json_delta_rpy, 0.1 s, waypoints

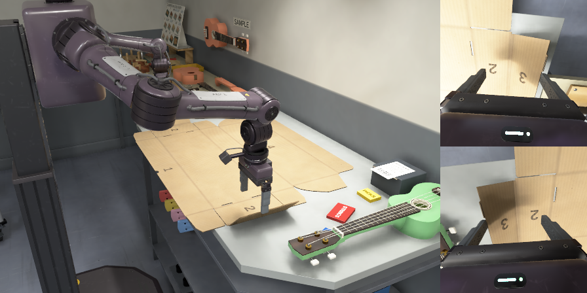R 450 -424 82, 0 4 -100, 0 100 4, 110. L 447 420 82, 1 -3 -100, 0 100 -3, 110. Base. Camera -23 -1274 683, 37 83 -41, 91 -41 -2

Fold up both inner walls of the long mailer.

{"right": {"position": {"x": -0.9, "y": 39.5, "z": 14.9}, "rotation": {"roll": 1.7, "pitch": 0.0, "yaw": 0.2}}, "left": {"position": {"x": -1.3, "y": -39.2, "z": 14.7}, "rotation": {"roll": -2.0, "pitch": 0.4, "yaw": -0.2}}, "base": {"forward": -0.7, "left": 0.0, "turn_left": 0.0}}
